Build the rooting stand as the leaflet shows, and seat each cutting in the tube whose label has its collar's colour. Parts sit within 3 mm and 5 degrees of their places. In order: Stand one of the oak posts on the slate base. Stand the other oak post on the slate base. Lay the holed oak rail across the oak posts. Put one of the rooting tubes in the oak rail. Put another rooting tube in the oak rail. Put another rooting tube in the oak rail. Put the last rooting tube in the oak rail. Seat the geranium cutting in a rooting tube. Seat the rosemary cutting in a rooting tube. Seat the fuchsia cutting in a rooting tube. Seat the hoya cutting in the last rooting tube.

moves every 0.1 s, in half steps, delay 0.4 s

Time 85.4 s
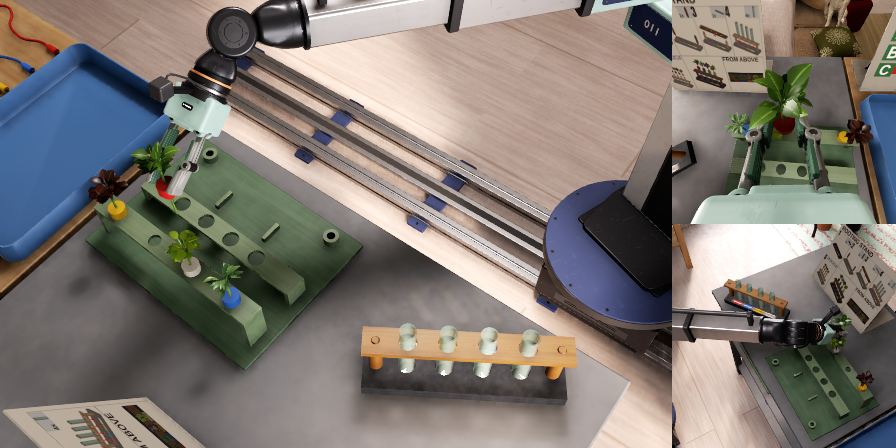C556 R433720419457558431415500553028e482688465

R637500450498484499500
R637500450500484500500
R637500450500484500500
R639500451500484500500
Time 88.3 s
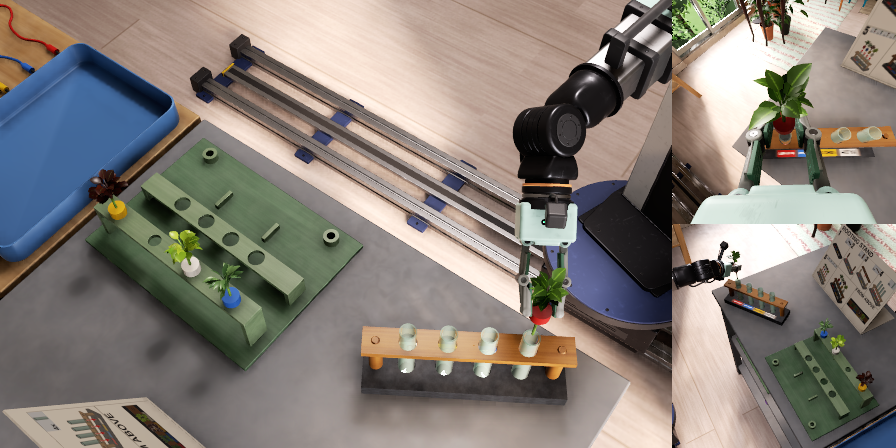C556 R556732374495558419400500506028e577699438

R500560500
R502560501
R500552500
R502540501
R499532502
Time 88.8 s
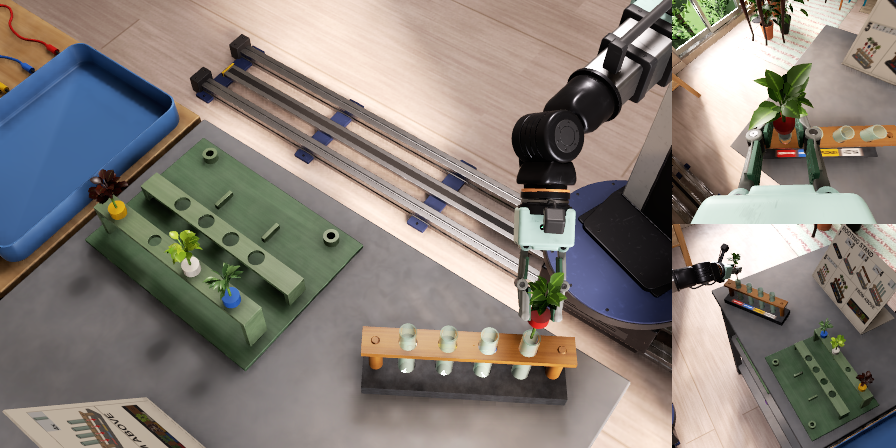C556 R556737374495558419400500506028e577704438

R499526502
R499524502
R500516500
hold
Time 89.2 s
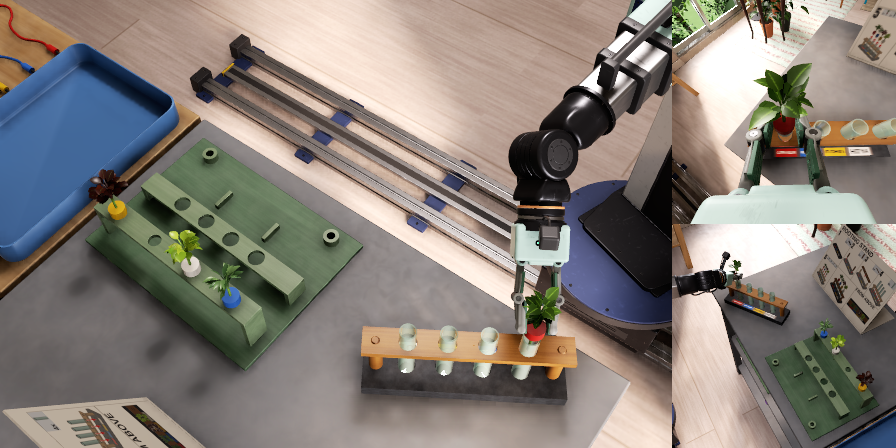C556 R557745374495558419400500506028e577710438

hold
hold
R500500500500500500513
hold
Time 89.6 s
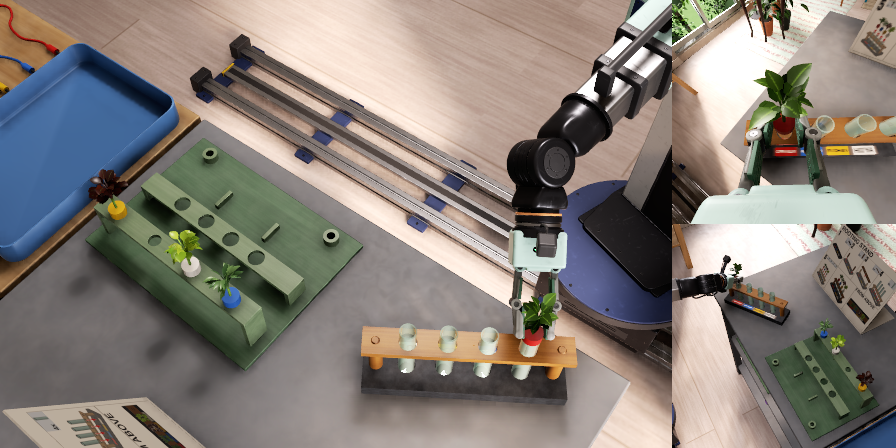C556 R556749375495558419400500506028e577713438

hold
hold
hold
hold
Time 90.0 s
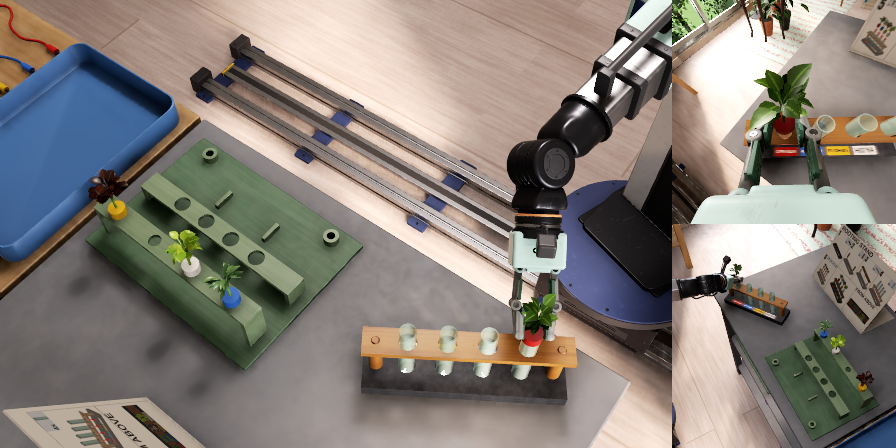C556 R557749375495558419400500506041e577713438

R503488519
R502472540
R501454568500504500500
R490444583500508500507
R460452583500512500500
R423470573500516500500
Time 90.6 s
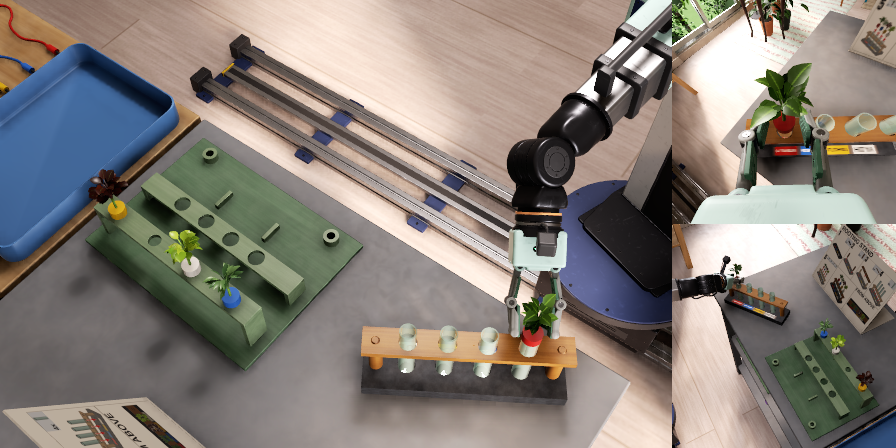C556 R557748377495558419400500506041e578712441

R391490555500520500500
R373506541500522500500
R366512532500522500500
R363516530500522500500
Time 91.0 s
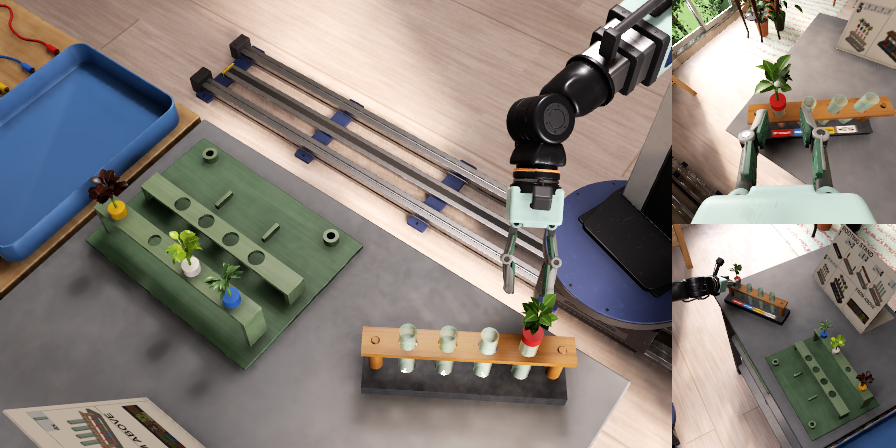C556 R551739390490558419401500512048e576705452

R361516529502522501500
R363516530502524501500
R364516528502524501500
R364516528500524500500
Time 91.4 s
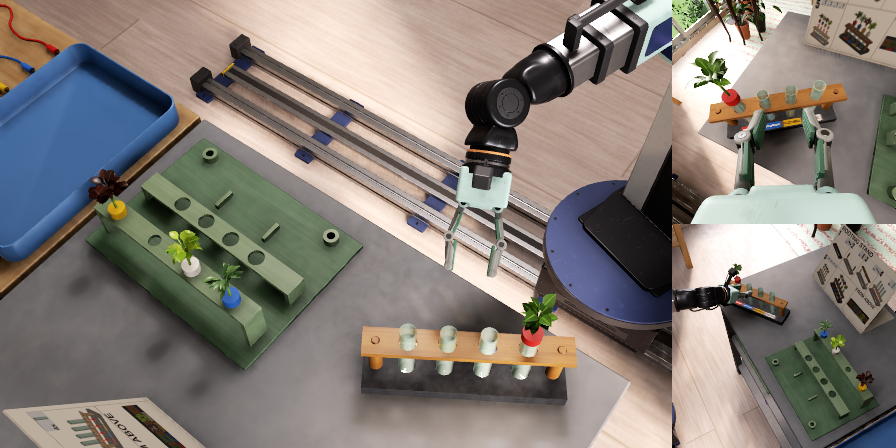C556 R530741397481558421403500524048e562706456

R363516530500522500500
R363516530500522500500
R363514530500522500500
R363514530502524501500
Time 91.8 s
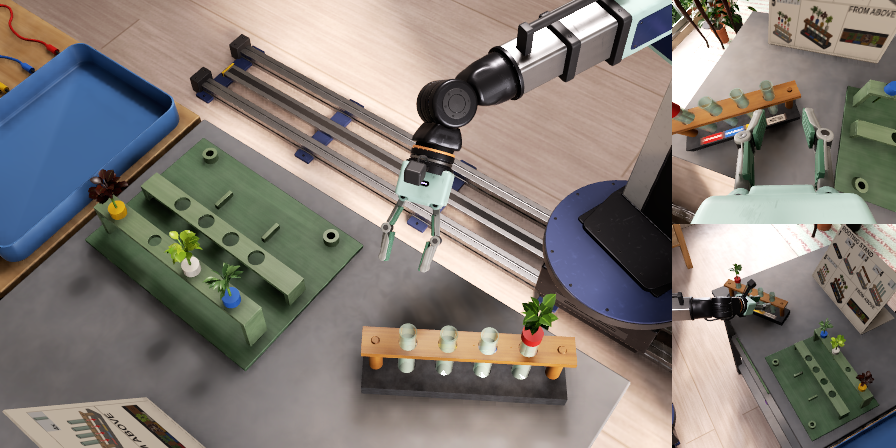C556 R504744402469558425408500538048e546708457

R363514530502524501500
R366516527502522501500
R370524518500522500500
R381530503500520500500
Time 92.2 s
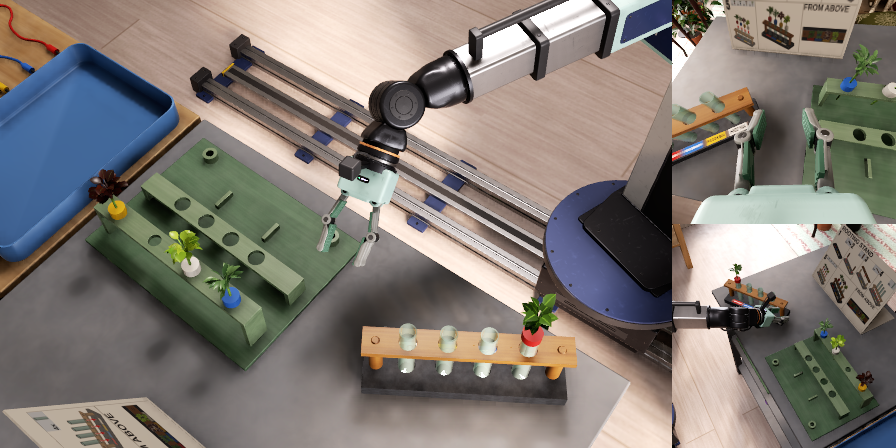C556 R484746407461558429412501548048e529711458

R405536487500518500500
R433534478499514502500
R465524480
hold
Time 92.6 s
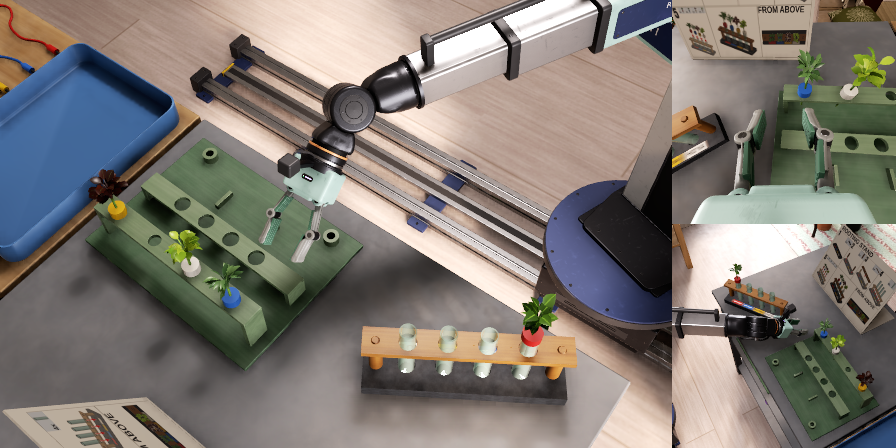C556 R462750410453559434419500559048e512714457

hold
R500500500
hold
hold
